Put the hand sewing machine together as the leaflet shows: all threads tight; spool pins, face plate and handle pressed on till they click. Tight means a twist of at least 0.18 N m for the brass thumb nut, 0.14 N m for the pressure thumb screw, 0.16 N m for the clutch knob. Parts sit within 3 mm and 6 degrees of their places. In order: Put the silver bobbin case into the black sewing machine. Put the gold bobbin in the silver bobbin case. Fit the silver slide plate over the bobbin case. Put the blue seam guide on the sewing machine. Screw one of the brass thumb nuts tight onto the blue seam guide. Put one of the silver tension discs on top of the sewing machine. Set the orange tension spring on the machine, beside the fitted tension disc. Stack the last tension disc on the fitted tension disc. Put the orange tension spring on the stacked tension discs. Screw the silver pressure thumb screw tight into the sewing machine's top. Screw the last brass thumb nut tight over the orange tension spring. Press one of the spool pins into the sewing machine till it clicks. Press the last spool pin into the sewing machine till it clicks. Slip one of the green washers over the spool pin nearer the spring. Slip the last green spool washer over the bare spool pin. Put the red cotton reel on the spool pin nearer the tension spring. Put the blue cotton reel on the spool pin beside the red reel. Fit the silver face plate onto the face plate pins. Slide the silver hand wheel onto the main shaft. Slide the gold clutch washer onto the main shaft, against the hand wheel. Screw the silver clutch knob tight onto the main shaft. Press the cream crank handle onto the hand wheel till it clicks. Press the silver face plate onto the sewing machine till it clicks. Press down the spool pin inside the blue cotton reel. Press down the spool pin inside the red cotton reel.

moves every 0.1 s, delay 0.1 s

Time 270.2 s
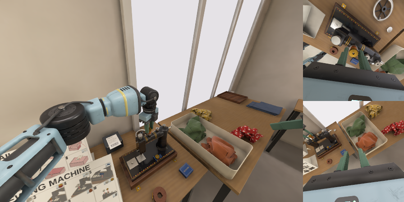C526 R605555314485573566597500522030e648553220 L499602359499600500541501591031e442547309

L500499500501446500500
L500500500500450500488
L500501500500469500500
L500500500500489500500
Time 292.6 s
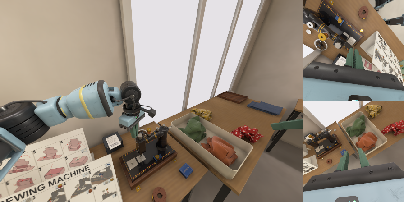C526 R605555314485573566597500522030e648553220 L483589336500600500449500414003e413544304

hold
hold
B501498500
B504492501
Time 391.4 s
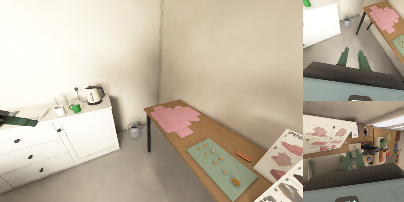C526 R704578273546576455547436440015e647550229 L401555319518573566596500474030e355551225

R502501494499498501500
R503500492499498501500
R502499492499499502500
R500500493498499502500
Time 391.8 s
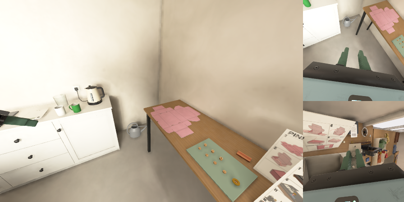C526 R705578270546576455550436442015e647552227 L401555319518573566596500474030e355551225

R500499493498499502500e501501496
R502499482496496504500e501504487
R506500459492489511500
R508504441488484517500e497483454
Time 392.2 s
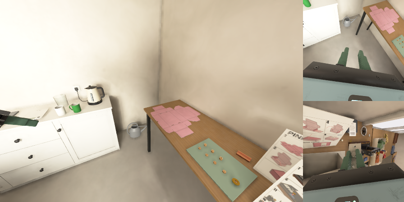C526 R706578265544577453556436448015e648554222 L401555319518573566596500474030e355551225

R508505428484480522500
R508500414482473528500e490463437
R507496402481468533500e485449433
R505498400480464537500e481445441
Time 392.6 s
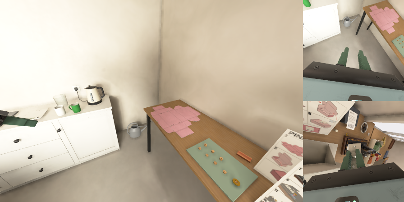C526 R708584244535579450578446469015e646548205 L401554318518573566596500474030e354551224

R503501406481463538500
R501507422485467536500
R499516442490474531500
R499520458493479526500e495501488
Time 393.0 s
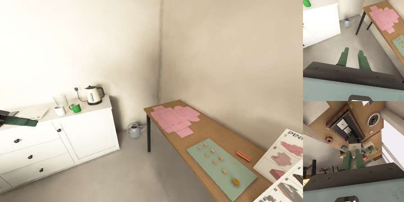C526 R709587210519581444597491521015e639535191 L401555319518573566596500474030e355551225

R500518468495483520500e498504493
R499513481497489513500e500504497
R499506493499495506500e500502500
hold
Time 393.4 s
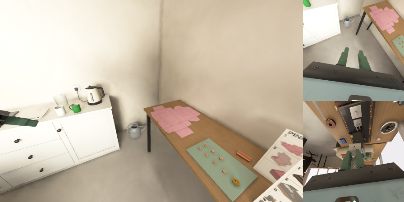C526 R708594198510581443589518541015e639536189 L401555319518573566596500474030e354551225

hold
hold
R502514498
R504529497
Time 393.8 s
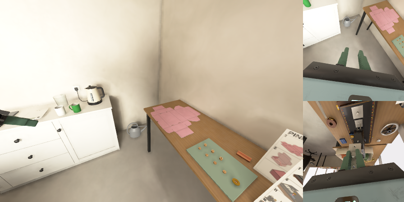C526 R708594198510582443589519542015e639536189 L401555319518573566596500474030e355551225

R505537497
R506539496500499500500
R505537496e505516507
R504533496
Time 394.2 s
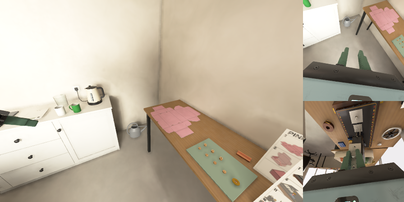C526 R711611196509581443589519542015e641543193 L401555319518573566596500474030e354551225

R503526497
R502520497
R500511498
R500504499
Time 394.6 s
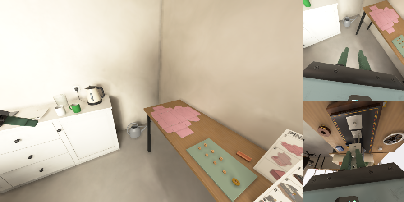C526 R712622194510582443589519542015e643546195 L401555319518573566596500474030e354551225

hold
hold
hold
R501500499
R502501496
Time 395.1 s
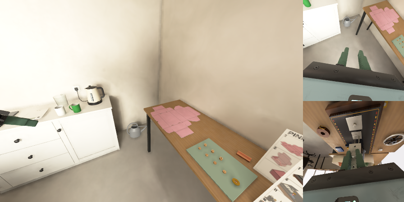C526 R712623194510582443589519542015e643546196 L401555319518573566596500474030e355551225

R503500494
R503500493
hold
hold
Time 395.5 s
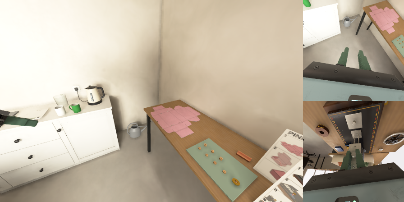C526 R713623192510582443589519542015e643547196 L401555319518573566596500474030e355551225

R500499500
hold
R500500499
R502501496
R504502492
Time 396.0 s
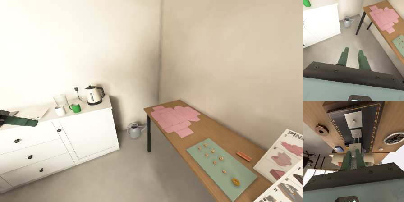C526 R713623191510582443589519542015e643547196 L401555319518573566596500474030e355551225

R505503488
R507505484
R507505484
hold
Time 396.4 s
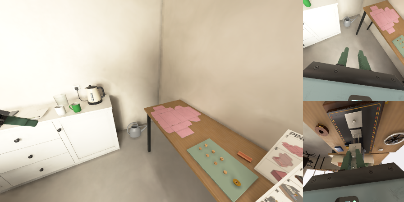C526 R715623190509582444588519543015e644547195 L401555319518573565596500474030e356551224

hold
R505503490
R503502494
R501500498
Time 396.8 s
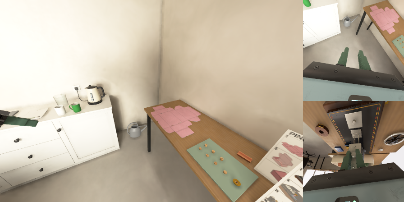C526 R714623191509582444588519543015e644547195 L401555319518573566596500474030e355551224

R499499501
R499499501
hold
hold
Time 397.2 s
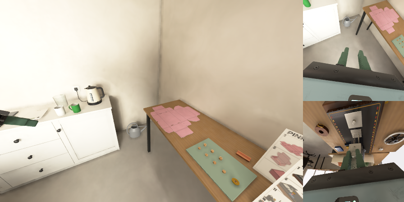C526 R713623192510582443589519542015e643546196 L401555319518573566596500474030e354551225

hold
hold
R500499501
Re500503499
hold
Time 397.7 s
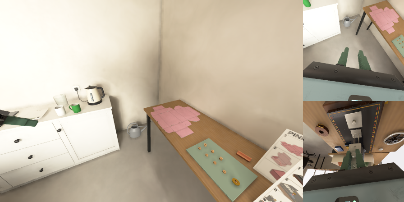C526 R713623192510582443589519542015e643546196 L401555319518573566596500474030e354551225

hold
hold
R498500504
R497500506
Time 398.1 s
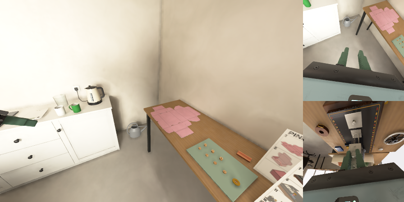C526 R713623192510582443589519542015e643547195 L401554318518573566596500474030e355551225

R498500505
R499500503
hold
hold
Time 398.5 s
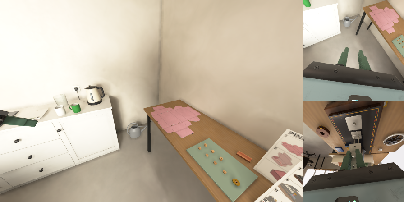C526 R712623194510582443589519542015e643546196 L401555318518573566596500474030e355551225

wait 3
R499499499
hold
R500500499
hold
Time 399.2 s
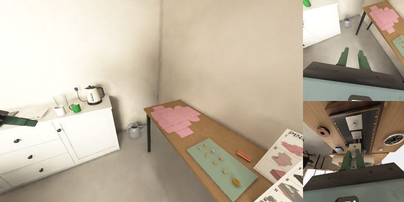C526 R712623193510582443589519542015e643546195 L401555318518573566596500474030e355551225

hold
R501500499
R501500498
R502500496
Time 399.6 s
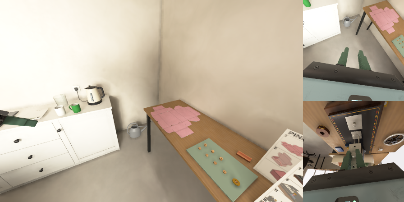C526 R712623193510582443589519542015e643546196 L401555318518573566596500474030e355551225

R503499494
R502499496
hold
hold
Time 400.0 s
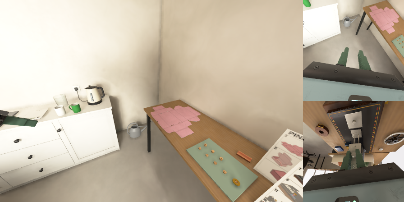C526 R713623191510582443589519542015e643547195 L401555318518573566596500474030e355551225

hold
R502501495
R504503490
R506504486
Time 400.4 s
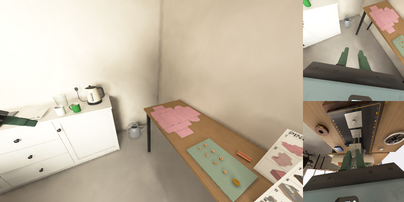C526 R714623190509582444588519543015e644547195 L401555318518573566596500474030e355551224

R508506483499501500500
R508506483
R508506483
hold
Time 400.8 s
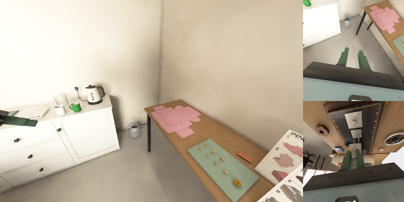C526 R715623189508582444589520542015e645548196 L401555318518573565596499474030e356551224

hold
R506505488
R503503493
R501501497
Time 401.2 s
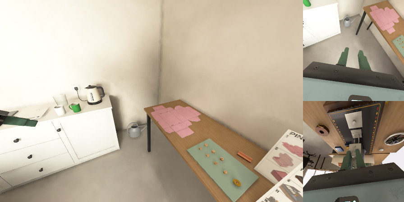C526 R714623190508582444588520542015e644547196 L401555318518573565596500474030e355551224

R500500500
R500499500
hold
hold
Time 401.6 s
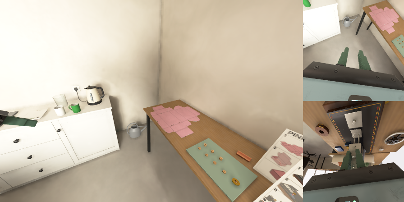C526 R713623191509582443589519542015e643546196 L401555318518573566596500474030e355551225

R499500500
R499500500500500500510
R500500500500500500509
hold
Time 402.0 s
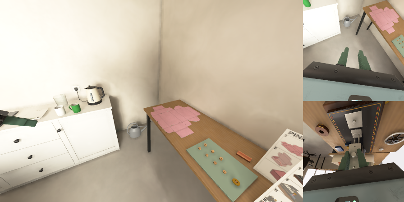C526 R713623191509582443589519542024e643546196 L401555318518573566596500474030e355551225

hold
R500499501
R499491505502502499500e499499495
R499481510503505497500e497496492
R500468510505510494500e496491491
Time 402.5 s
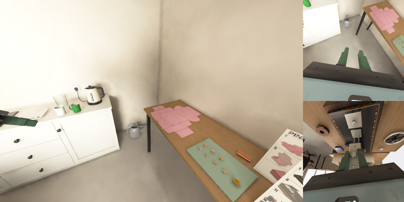C526 R713621192509582444589518541024e643546195 L401555318518573566596500474030e354551225

R499457511507514492500e495487489
R493449515508517491500e493484486
R487447522510520490500e492483486
R479450529511523490500e492485488
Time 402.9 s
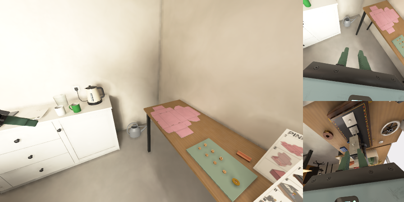C526 R711601200508587452598502520024e639539189 L401555319518573566596500474030e355551225

R473456535511524491500e492482491
R469462540511525491500e492476495
R466468544511526492500e491469500
R464474548511526493500e492472504
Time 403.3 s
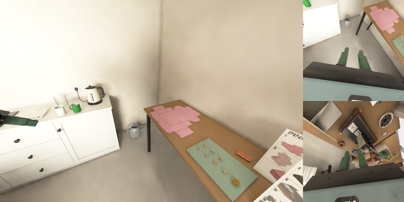C526 R699582215506593465598487482024e635529186 L401555319518573566596500474030e355551225

R464479551511524495500e494477506
R466485553510522496500e498482511
R468489552508520497500
R475496544506515499500
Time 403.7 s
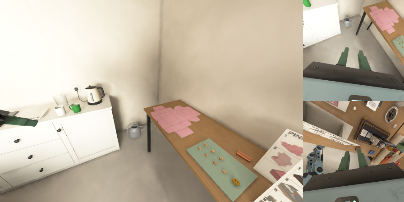C526 R684573237505597477584484448024e634521190 L401555319518573566596500474030e355551225

R483501533505511500500
R491502518503506500500
hold
hold
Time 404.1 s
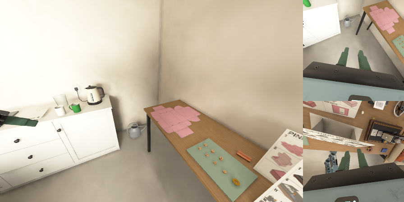C526 R678572249503598482576486437024e636521193 L401555319518573566596500474030e355551225

hold
hold
B500499499
B499497498
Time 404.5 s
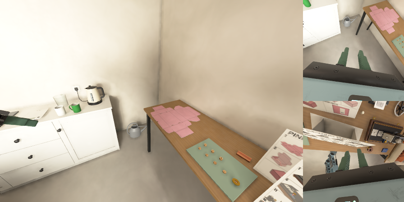C526 R678572249503598482576486437024e636521193 L401555319518573566596500474030e355551225

B497494498
B496491497
B495489495
B494488494
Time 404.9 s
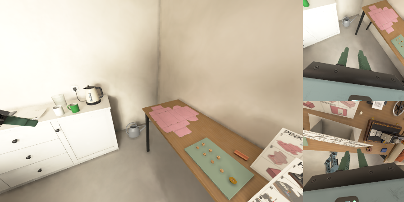C526 R678572249503598482576486437024e636521193 L401555319518573566596500474030e355551225

B493486494
R500500500 B492483493
B491481491
B490479490
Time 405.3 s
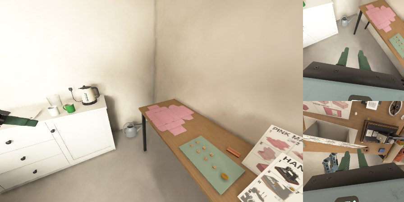C526 R678572249503598482576486437024e636521193 L401555319518573566596500474030e355551225

B490477490
B489475489
B487473488
B486472487
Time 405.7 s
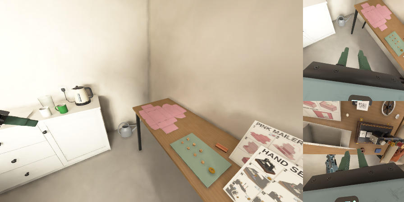C526 R678572249503598482576486437024e636521193 L401555319518573566596500474030e355551225

B486470487
B486469486
B485468486
B484467485
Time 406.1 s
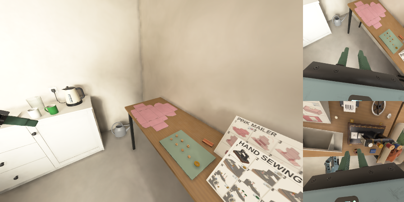C526 R678573249503598482576486437024e636521193 L401555319518573566596500474030e355551225

B483465484
B483464484
B483463484
B482462483
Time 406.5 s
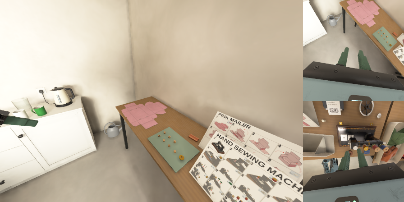C526 R678573249503598482576486437024e636521194 L401555319518573566596500474030e355551225

B482462483
B481461483
B481461482
B481461482
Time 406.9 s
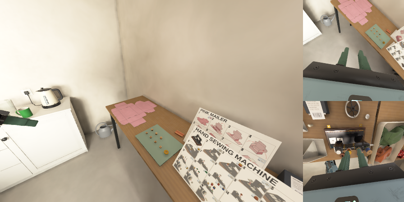C526 R678572249503598482576486437024e636521193 L401555319518573566596500474030e355551225

B482461482
B482461483
B482461483
B481461483
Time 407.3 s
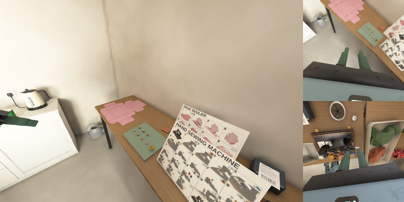C526 R678573249503598482576486437024e636521193 L401555319518573566596500474030e355551225

B481462483
B482463483
B483463483
B483464484
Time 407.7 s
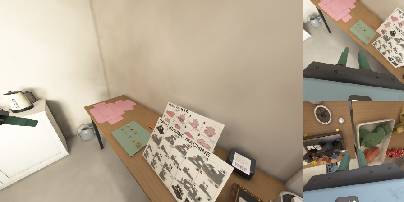C526 R678573249503598482576486437024e636521194 L401555319518573566596500474030e355551225

B484465485
B484466485
B485468485
B485469486
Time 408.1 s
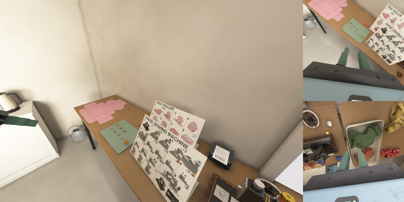C526 R678573249502598482576487437024e634521195 L401555319518573566596500474030e353551225

B486471487
B487473488
B488474488
B488475489
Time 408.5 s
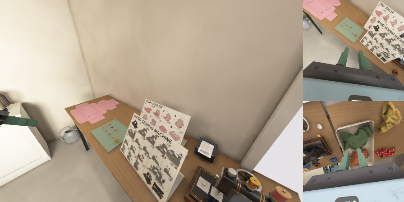C526 R678573249503598482576486437024e636521193 L401555319518573566596500474030e355551225

B489477490
B490479491
B492481491
B493484492
